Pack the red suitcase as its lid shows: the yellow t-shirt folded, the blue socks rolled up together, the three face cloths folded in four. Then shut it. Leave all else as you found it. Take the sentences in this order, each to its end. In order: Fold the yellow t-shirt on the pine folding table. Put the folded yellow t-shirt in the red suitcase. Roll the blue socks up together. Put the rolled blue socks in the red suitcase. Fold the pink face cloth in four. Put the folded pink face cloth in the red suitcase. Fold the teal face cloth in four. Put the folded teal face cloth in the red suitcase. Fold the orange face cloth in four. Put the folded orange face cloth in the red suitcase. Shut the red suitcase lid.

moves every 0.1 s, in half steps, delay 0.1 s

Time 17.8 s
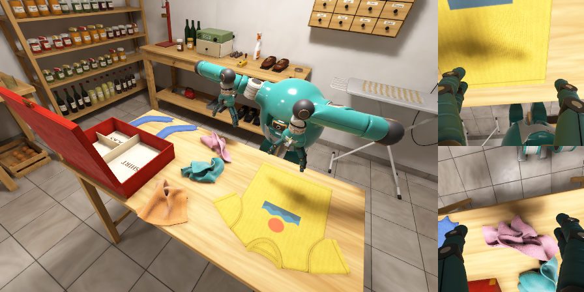C538 R514646493499600500580501440126t500425646i512574647m488574647e479601557 L578640412500600499420500560126t500575645i512426647m488426647e651594401

hold
R488494497497500501500
R472484489496502505500
R453474483491504509500
R438468478488506512500
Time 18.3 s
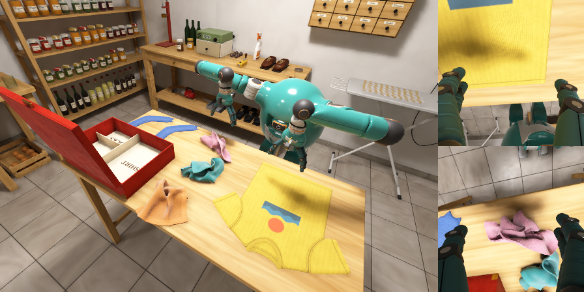C538 R510644491497600498580501440126t500425646i512574647m488574647e479601558 L578640412500600499420500560126t500575645i512426647m488426647e651594401

R430464474486506511500
R429462473486506511500
R429462473485506513500
R429462473487506514500
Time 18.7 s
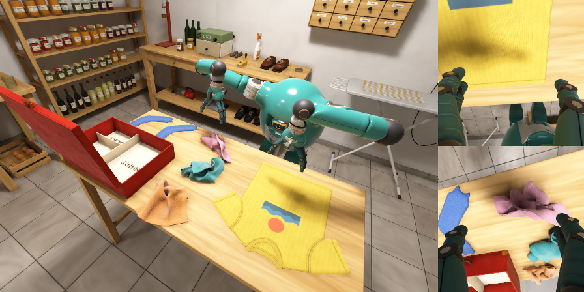C538 R493635485487598487576501436126t500425646i512574647m488574647e480600560 L578640412500600499420500560126t500575645i512426647m488426647e651594401

R429464473487506514500
R430464474485506513500
R430464474485508513500
R429462473485508513500e502492496
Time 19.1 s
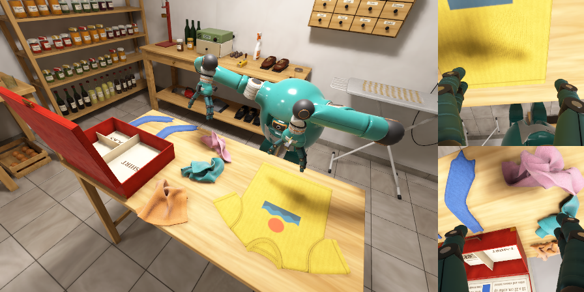C538 R479628480479595479574502432126t500425646i512574647m488574647e480600560 L578640412500600499420500560126t500575645i512426647m488426647e651594401

R429462473487506514500
R429464473487506514500
R429464472485506513500
R429464473485506513500
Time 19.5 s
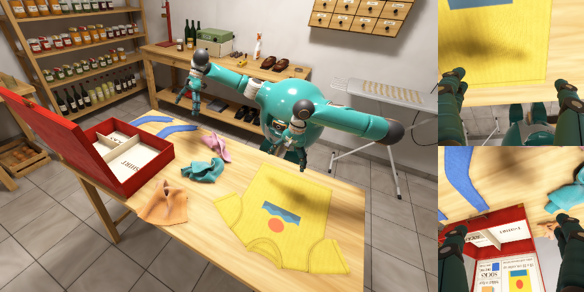C538 R464620474469590471570501429126t500425646i512574647m488574647e480599558 L578640412500600499420500560126t500575645i512426647m488426647e651594401

R430464474485506513500
R430464474487506514500
R438468476488506512500
R453474483489504510500
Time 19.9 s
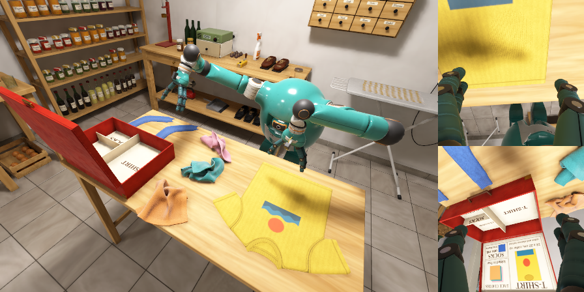C538 R448612468459584464567500426126t500425646i512574647m488574647e479599554 L578640412500600499420500560126t500575645i512426647m488426647e651594401

R472484489
R488494497498502504500
hold
hold
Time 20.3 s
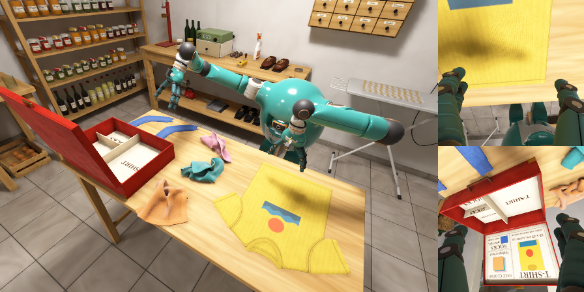C538 R443609466456581462566500424126t500425646i512574647m488574647e479599552 L578640412500600499420500560126t500575645i512426647m488426647e651594401

hold
B501504502
B504509504
B507516507
B509522510
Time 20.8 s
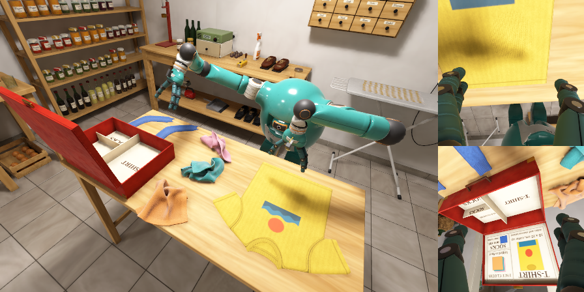C538 R444609464456581461566500425126t500425646i512574647m488574647e480599550 L580640410500600499420500560126t500575645i512426647m488426647e653594400

B511527512
B512531513
B513533515
B514535516
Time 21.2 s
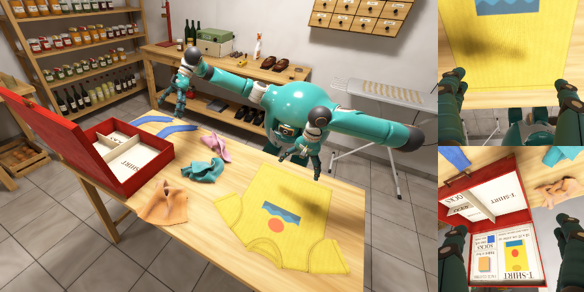C538 R453609448457581460568500427126t500425646i512574647m488574647e486599535 L590640399500600499418500557126t500575645i512426647m488426647e663594391

B514536516
B514535515
B513533515
B511530514
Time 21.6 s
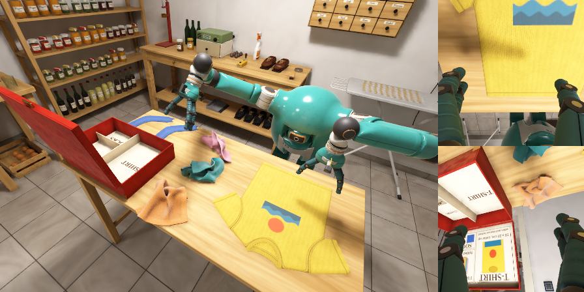C538 R466609426459581458572500430126t500425646i512574647m488574647e494599515 L605640383500600499415500553126t500575645i512426647m488426647e679594379

B510526512
B508520509
B506515507
B504509504
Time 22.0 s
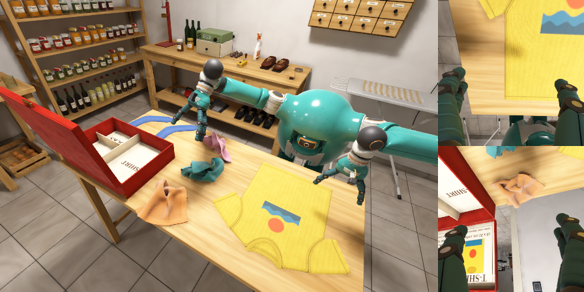C538 R477609409461581457574500433126t500425646i512574647m488574647e502599498 L618640372500600499413500550126t500575645i512426647m488426647e692594370

hold
hold
hold
hold
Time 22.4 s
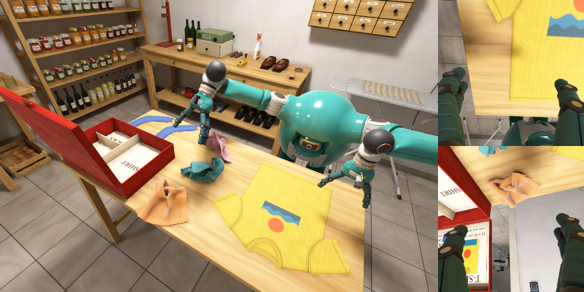C538 R478609407461581456575500434126t500425646i512574647m488574647e503599497 L619640370500600499413500549126t500575645i512426647m488426647e693594369

hold
hold
hold
R510500493504492502500t500501500i500499500m500499500 L499500497500494500500t500498500i500502500m500502500
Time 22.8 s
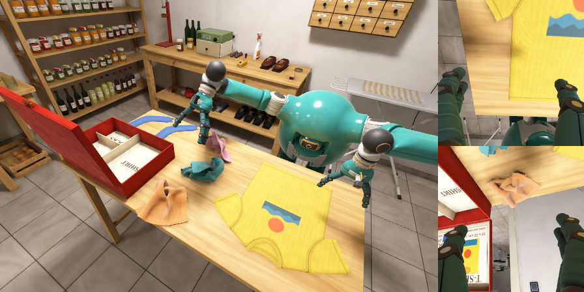C538 R478609407461581456575500434126t500425646i512574647m488574647e503599497 L619640371500600499413500549126t500575645i512426647m488426647e693594369

R521500483506484501500t500510500i500490500m500490500 L496500494500486500500t500490500i500510500m500510500
R530502474510478502500t500512500i500488500m500488500 L494502489500478500500t500488500i500512500m500512500
R535504472512472503500t500510499i500489499m500489499 L492502485500474500500t500489500i500511500m500511500
R538506471513470501500t500508499i500490499m500490499 L490502484500472500500t500492500i500511500m500511500
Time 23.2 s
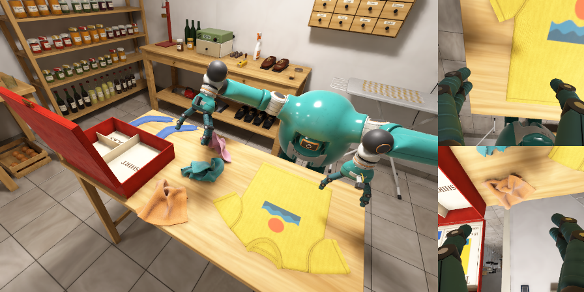C538 R483609403465583456583505444110t500436646i512563647m488563647e503599492 L619640369500600499408500539110t500564646i512437647m488437647e692594369

R536508470513470501500t500506500i500489500m500489500 L490502484500472500500t500494500i500511500m500511500
R534512470514470502500t500506500i500488500m500488500 L489502482500474500500t500495500i500511500m500511500
R534514470514470504500t500506500i500488500m500488500 L487504481500474500500t500494500i500511500m500511500
R534516470512470503500t500507500i500488500m500488500 L486504478500472500500t500493500i500511500m500511500
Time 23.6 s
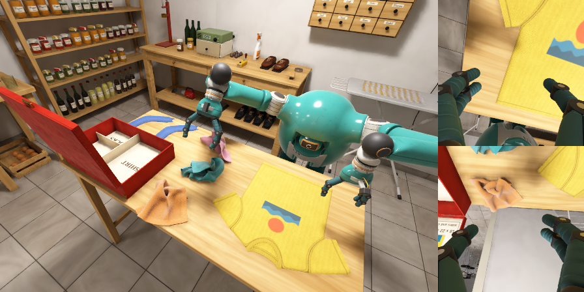C538 R490611397473586458592510462091t500443646i512551647m488551647e504599486 L616641366500600499402500522092t500557646i512449647m488449647e690594369

R531518470513470501500t500508500i500488500m500488500 L486504478500472500500t500492500i500511500m500511500
R531520470513470501500t500509500i500488500m500488500 L484504477500474500500t500491500i500512500m500512500
R531522470513470501500t500509500i500495500m500495500 L483506475500474500500t500491500i500511500m500511500
R531524470514470504500t500509500i500495500m500495500e513496468 L483508475500472500500t500491500i500505500m500505500
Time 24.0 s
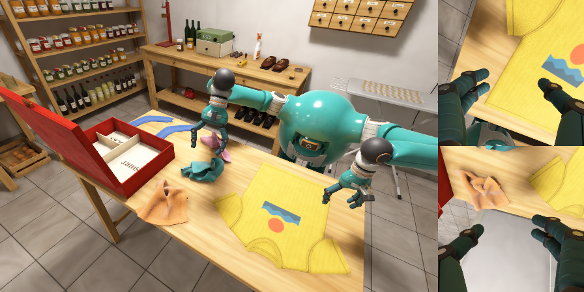C538 R497615391481590461598514485067t500452646i512537647m488537647e506599478 L613641361500600500400500501069t500548646i512462647m488462647e687594368

R530524470514470504500t500509500i500496500m500496500e514498465 L481508474498472499500t500491500i500504500m500504500
R531524470512470503500t500501500i500499500m500499500e513502467 L481506474498472499500i500501500m500501500
R529530471513470501500t500507499i500493499m500493499e514508460 L480508473499474502500t500494499i500507499m500507499
R527530471513470501500t500504500i500499500m500499500e516508461 L479510470499474502500i500501500m500501500
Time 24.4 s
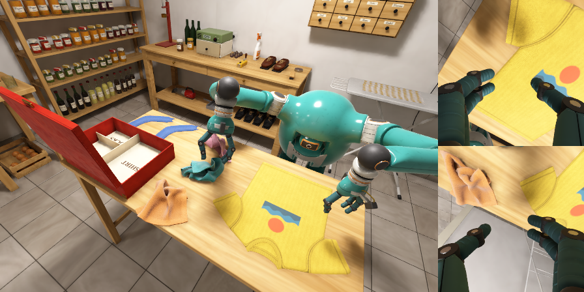C538 R504620385487593467598517508054t500461646i512532647m488532647e509599471 L609643355501600500402501480052t500537646i512468647m488468647e682595368

R529532471513470501500t500505500 L479510470500474500500t500494499i500503499m500503499
R529534471512470503500t500504500i500498500m500498500 L479510470500472500500t500497500i500498500m500498500
R527536471514470504500t500512497i500491498m500491498 L479512470500472500500
R527536471514470504500t500501500i500501500m500501500 L477512469500472500500e468500503
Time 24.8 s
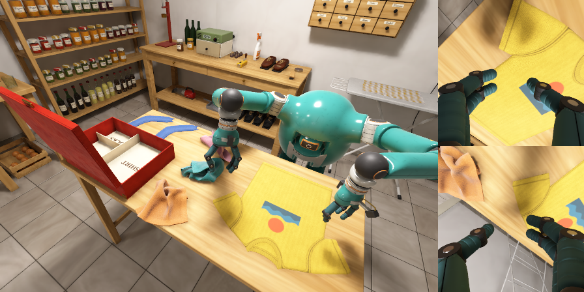C538 R510628379492596473593516532046t500467645i512530646m488530647e513601462 L605645349500600500408500461044t500532645i512471646m488471646e676596368

R527538471513470501500 L475512468500474500500
R524540472513472501500 L475512468497474501500
R524542472512472503500 L476514467498472499500
R526542472512470503500 L477516465500472500500
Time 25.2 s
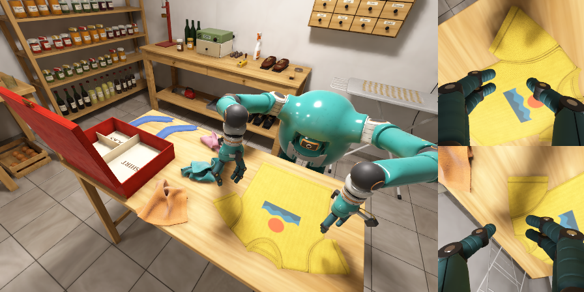C538 R516636373496598482584513553044t500468645i512530646m488530646e518604453 L600648342500600500418500443045t500532645i512470647m488470647e669597368

R524544472512470503500 L476516467500474500500
R524546472512470503500 L474518466499474502500
R524548472513470501500 L474520466497472501500
R522558471512470499500 L473534463498470499500
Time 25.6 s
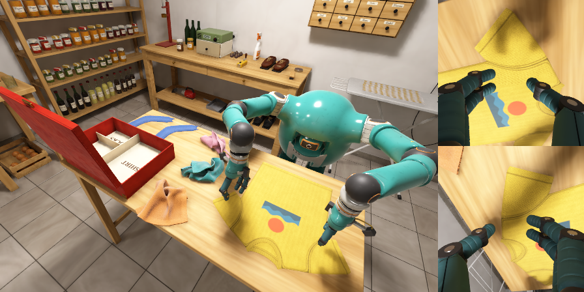C538 R521645367497600491569509572046t500468645i512531646m488531646e525607444 L594651335500600501431500428045t500532645i512470647m488470647e660600369

R520568472510470498500 L469546461500472500500
R514566475508476497500 L473548468500476500500
R508552482505484498500 L479536475498482499500
R504526491503492499500 L489520486
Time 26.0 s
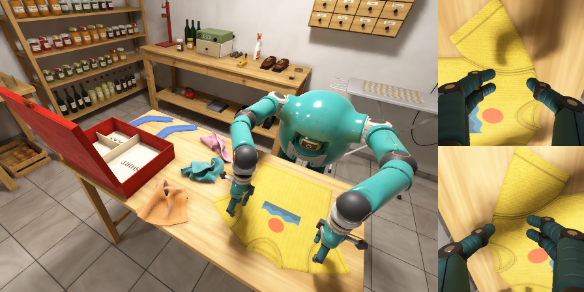C538 R526659361500600499553501585046t500468645i512531646m488531646e535613435 L588660327500600501447501415045t500532645i512470647m488470647e647607372

hold
R500498500 L501500498499500502500
hold
L500500500
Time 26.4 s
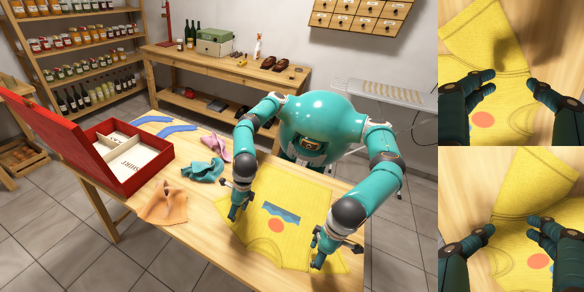C538 R526662360500600500550500587046t500468645i512531646m488531646e537614433 L587662326500600500450500413045t500532645i512470647m488470647e644610374

R500504500 L499502502
R499516502 L501516503
R498530504 L502532505
R498540504 L502540505
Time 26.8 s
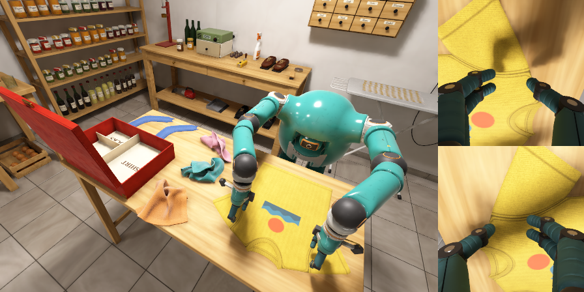C538 R526664360500600500550500587046t500468645i512531646m488531646e537615434 L587664326500600500450500413045t500532645i512470647m488470647e645610373

R498538504 L499536506
R498524504 L500522504
hold
hold
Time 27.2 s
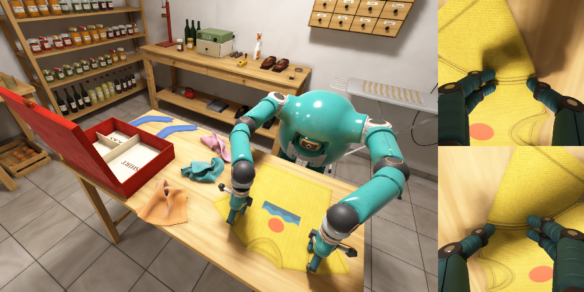C538 R526671361500600500550500587046t500468645i512531646m488531646e534620435 L587671327500600500450500413045t500532645i512470647m488470647e647613371

hold
R500502500 L500502500
R500504500 L500504500
R502506501 L500506500
R502506501 L500508500
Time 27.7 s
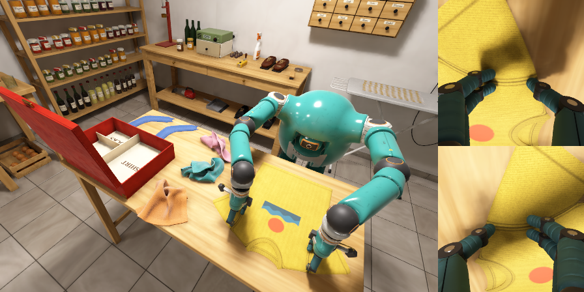C538 R526671361500600500550500587046t500468645i512531646m488531646e534620435 L587671327500600500450500413045t500532645i512470647m488470647e647613371

R500508500 L500508500
R499508497 Li500499500m500499500
R499508497
R498506499 L500508500
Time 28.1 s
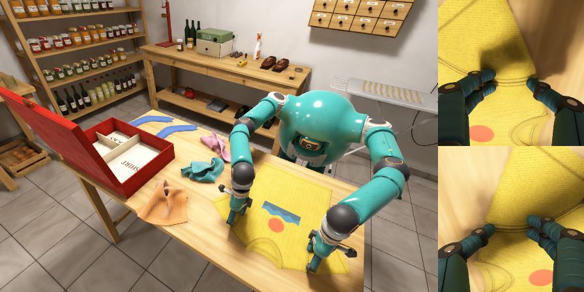C538 R526673361500600500550500587046t500468645i512531646m488531646e533621435 L587672327500600500450500413045t500532645i512470646m488470646e647613371

R500506500 Lt500501500i500498501m500498501
R500508500
hold
hold
R499508497
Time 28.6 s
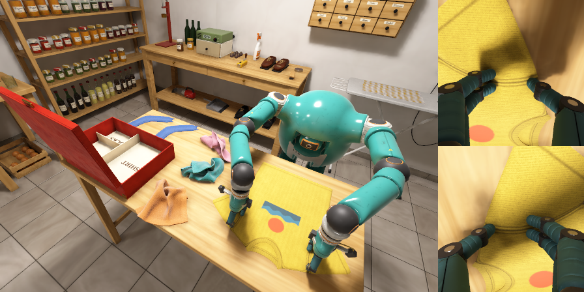C538 R526673361500600500550500587045t500468645i512530646m488530646e533621435 L587672327500600500450500413045t500532645i512470646m488470646e647613371

Ri500501501 Li500497501m500497501
Rm500501501
Ri500501501
hold
Li500496501m500496501
hold
R498508499502500501500
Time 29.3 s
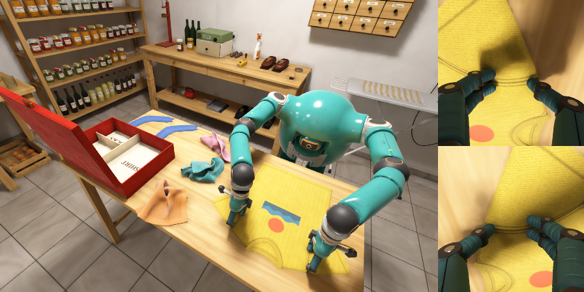C538 R526673361500600500550500587046t500468645i512531646m488530647e534621435 L587672327500600500450500413046t500532645i512470646m488470646e647613371

R499508497503500499500m500502500 L499510497501500498500
R499508497504500497500i500502501 L499510497504500497500
hold
R500510500 L500508500i500497501
